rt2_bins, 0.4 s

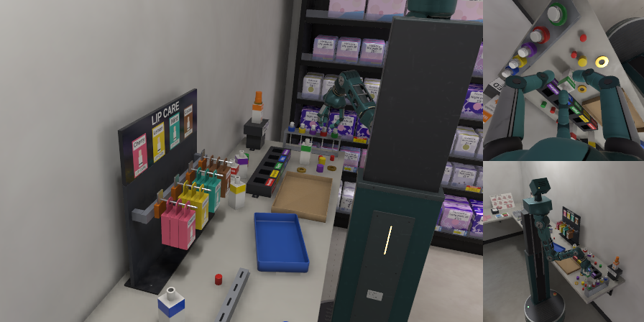R 421 266 178, 10 19 -98, -93 -33 -16, 35, tips 0 -26 152, 22 13 152, -23 13 152. Base. Camera -1244 157 708, 88 25 -41, 30 -95 5

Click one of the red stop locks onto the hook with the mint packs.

0 127 130 110 128 128 129 194 128 128 128 128 128 128 128 128 128 128 128 128
